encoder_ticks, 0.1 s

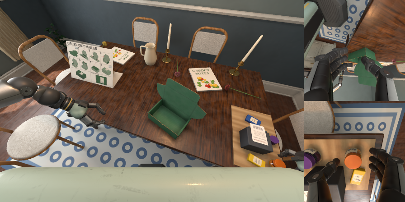R joints 83 109 -118 91 -56 1 -92, 192 -683 824, 0 0 -100, -96 27 0, 75, tips 0 -47 145, 23 46 147, 0 46 147, -23 46 147. L joints 95 81 -114 117 -50 25 -54, 401 266 951, -2 -64 -77, 100 -2 -1, 34, tips 0 27 145, 23 -24 146, 0 -25 147, -23 -25 147. Torso joints 779. Base. Head 0 55. Camera 124 -2 1498, 57 0 -82, 0 -100 0
2998,3289,706,3083,1415,2064,996,75,0,-47,145,23,46,147,0,46,147,-23,46,147,3124,2973,752,3375,1480,2336,1439,34,0,27,145,23,-24,146,0,-25,147,-23,-25,147,779,0,0,2048,2048,2674

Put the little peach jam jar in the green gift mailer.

3016,3272,657,3066,1446,2068,998,75,0,-47,145,23,45,147,0,45,147,-23,46,147,3124,2973,752,3375,1480,2336,1439,34,0,26,145,23,-25,147,0,-25,147,-23,-24,147,779,0,0,2048,2049,2673
